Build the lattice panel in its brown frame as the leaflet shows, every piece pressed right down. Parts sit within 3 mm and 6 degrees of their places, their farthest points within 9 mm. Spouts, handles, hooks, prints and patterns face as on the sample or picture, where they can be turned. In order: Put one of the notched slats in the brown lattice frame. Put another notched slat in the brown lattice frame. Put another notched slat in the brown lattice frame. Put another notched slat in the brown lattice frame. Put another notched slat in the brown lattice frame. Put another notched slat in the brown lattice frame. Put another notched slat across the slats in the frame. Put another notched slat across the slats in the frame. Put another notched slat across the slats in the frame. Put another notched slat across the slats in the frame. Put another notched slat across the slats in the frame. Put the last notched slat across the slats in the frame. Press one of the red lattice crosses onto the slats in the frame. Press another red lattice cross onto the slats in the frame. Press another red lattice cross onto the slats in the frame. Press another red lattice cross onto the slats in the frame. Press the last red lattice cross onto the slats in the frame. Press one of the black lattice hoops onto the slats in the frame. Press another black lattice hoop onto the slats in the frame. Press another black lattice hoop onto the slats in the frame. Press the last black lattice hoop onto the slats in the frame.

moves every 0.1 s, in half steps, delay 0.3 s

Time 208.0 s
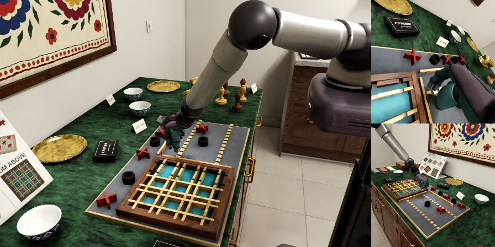C527 R489637475501600499450502587013t515533624i524561626m506561625r490540566l479539559e536517405

R485496574499450503500
R485498576499450503500
R488500577499452503500
R489504579498452501500
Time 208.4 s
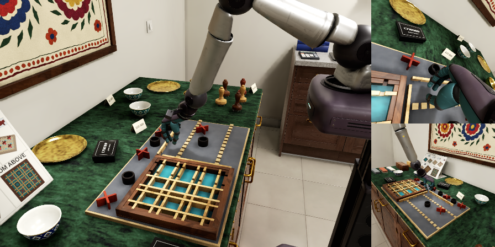C527 R486636489501600500425501566013t515533624i524561626m506561625r490540566l479539559e534504444

R491510578498456501500
R492518576500464500500
R494524564500476500500
R499528543
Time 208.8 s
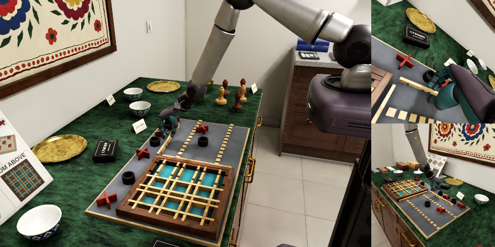C527 R483636501500600500409500542013t515533624i524561626m506561625r490540566l479539559e543504475

R501524521498494501500
R502516506
hold
R502502499500500500500
